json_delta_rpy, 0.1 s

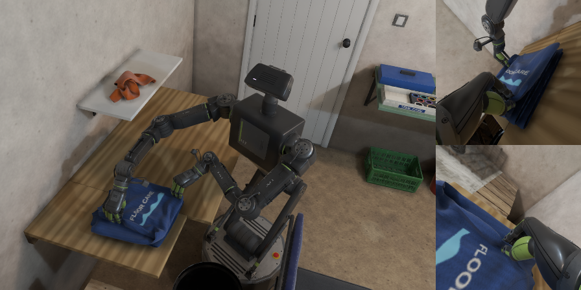R 679 -210 68, 7 3 -100, 89 44 7, 0, tips 16 36 125, 22 52 126, 2 50 126, -12 46 121, -28 49 109. L 409 -160 80, 38 -8 -92, -90 18 -39, 0, tips 15 -37 125, 22 -52 126, 3 -52 125, -13 -48 122, -28 -49 109. Base. Camera 1115 699 1327, -57 -51 -65, -71 70 7

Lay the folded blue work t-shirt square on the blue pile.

{"right": {"position": {"x": 1.1, "y": 0.3, "z": 2.1}, "rotation": {"roll": 0.1, "pitch": -0.3, "yaw": 0.0}}}
